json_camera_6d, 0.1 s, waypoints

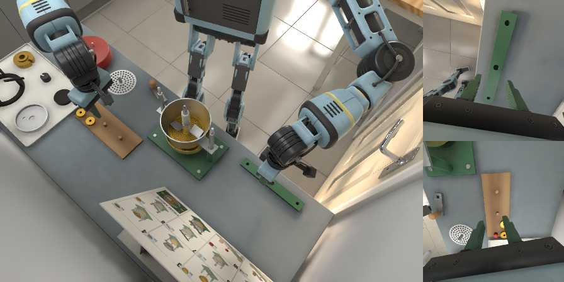R -321 -98 871, -3 42 90, -50 78 -38, 39. L 172 98 881, -2 43 90, -66 67 -33, 53. Base. Camera 884, 3 -43 -90
{"right": {"position": [-0.321, -0.098, 0.871], "rotation": [0.864, 0.467, -0.189, -0.503, 0.775, -0.382], "gripper": 0.039}, "left": {"position": [0.172, 0.098, 0.881], "rotation": [0.747, 0.609, -0.268, -0.665, 0.670, -0.331], "gripper": 0.053}, "base": [0.000, 0.000, 0.000]}

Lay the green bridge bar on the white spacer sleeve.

{"right": {"position": [-0.362, -0.091, 0.905], "rotation": [0.885, 0.432, -0.172, -0.464, 0.793, -0.394], "gripper": 0.039}, "left": {"position": [0.172, 0.098, 0.881], "rotation": [0.741, 0.613, -0.273, -0.671, 0.664, -0.330], "gripper": 0.053}, "base": [0.000, 0.000, 0.000]}
